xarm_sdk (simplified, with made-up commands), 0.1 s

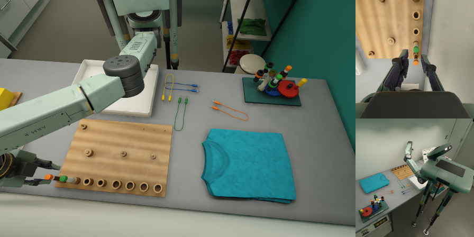R 729 -396 189, -1 1 -100, 95 -31 -1, 31. Base. Camera 884 -15 720, -43 10 -90, 22 98 0
arm.set_servo_cartesian([729.1, -395.8, 189.4, -179.5, -0.3, 72.1])
arm.set_gripper_position(217)
base.move(0.0, 0.0, 0.0)

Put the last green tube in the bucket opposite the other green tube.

arm.set_servo_cartesian([732.7, -401.4, 162.5, -180.1, -0.1, 72.0])
base.move(0.0, 0.2, 0.0)
